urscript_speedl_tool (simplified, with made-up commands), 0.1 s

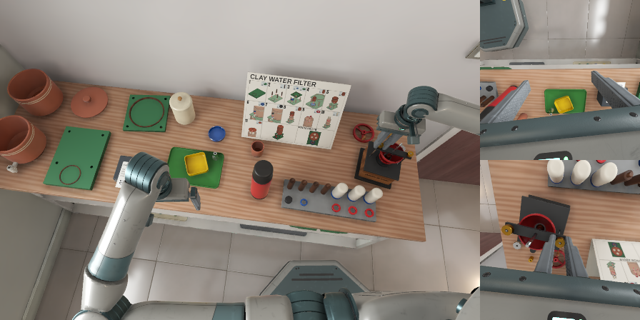R 497 945 470, 0 100 0, -97 0 23, 19. L -190 833 221, 0 100 0, -100 0 -1, 128. Base. Camera 1827, 0 92 40, 100 0 0

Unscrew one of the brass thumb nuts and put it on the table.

right: speedl(in_tool([0.000, 0.000, 0.000, 0.00, 0.00, -2.09]), a=5)
right: rq_move(255)
left: speedl(in_tool([0.000, 0.000, 0.000, 0.00, 0.00, 0.00]), a=5)
left: rq_move(0)
set_base([0.000, 0.000, 0.00])
